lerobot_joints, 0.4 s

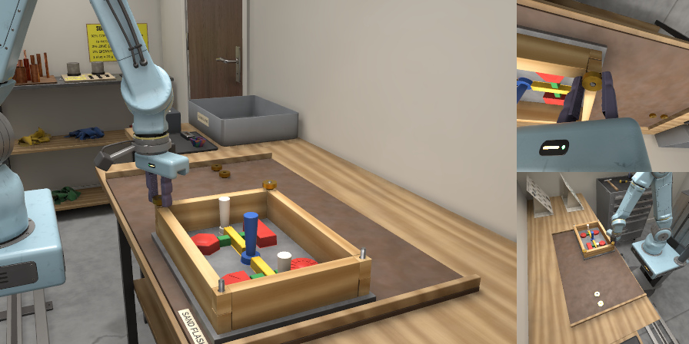R joints 24 18 7 142 -11 22 -43, 354 -94 99, 1 0 -100, -43 90 0, 27. Torso joints 518. Base. Camera 160 -979 445, 39 86 -32, 91 -41 1
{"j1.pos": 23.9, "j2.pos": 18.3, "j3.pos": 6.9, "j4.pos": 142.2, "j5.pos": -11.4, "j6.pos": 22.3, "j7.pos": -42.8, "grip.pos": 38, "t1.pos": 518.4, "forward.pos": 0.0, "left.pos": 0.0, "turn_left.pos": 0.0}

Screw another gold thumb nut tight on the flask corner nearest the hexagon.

{"j1.pos": 10.2, "j2.pos": 19.3, "j3.pos": -8.1, "j4.pos": 139.8, "j5.pos": 1.7, "j6.pos": 24.5, "j7.pos": -2.6, "grip.pos": 33, "t1.pos": 518.6, "forward.pos": 0.0, "left.pos": -0.3, "turn_left.pos": 0.0}
